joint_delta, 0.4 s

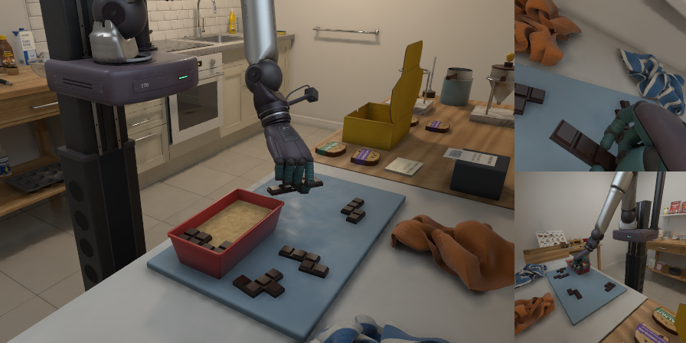R joints -36 55 -30 116 18 -13 34, 513 22 79, -1 1 -100, 88 -48 -1, 9, tips 18 30 106, 18 64 107, 6 45 63, -10 43 56, -22 42 51. Torso joints 845. Base. Camera 869 -644 450, -51 76 -40, 83 56 1

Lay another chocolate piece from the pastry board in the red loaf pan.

R883431642572011302428491t500505497i501494497m500500500r500500500l501499500 B500500500
